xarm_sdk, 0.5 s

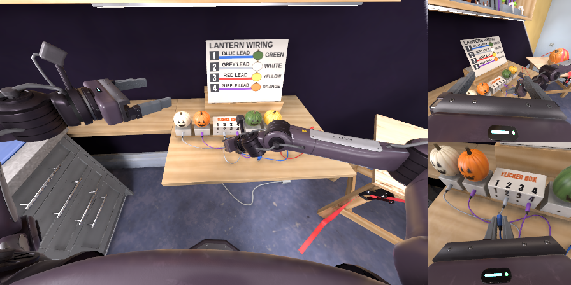R 561 -45 78, 66 33 -68, 44 -90 0, 11. L 452 169 378, 71 -67 -19, -69 -72 -3, 110. Base. Camera 132 4 567, 65 3 -76, 4 -100 0
right.set_servo_cartesian([561.3, -44.8, 78.4, -180.0, -47.2, 26.3])
right.set_gripper_position(82)
left.set_servo_cartesian([452.1, 169.1, 377.7, -171.1, -78.8, -52.3])
left.set_gripper_position(850)
base.move(0.0, 0.0, 0.0)

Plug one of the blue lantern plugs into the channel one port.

right.set_servo_cartesian([576.9, -6.9, 58.2, -179.9, -47.5, 6.4])
right.set_gripper_position(0)
left.set_servo_cartesian([452.0, 169.8, 377.6, -170.8, -78.9, -52.7])
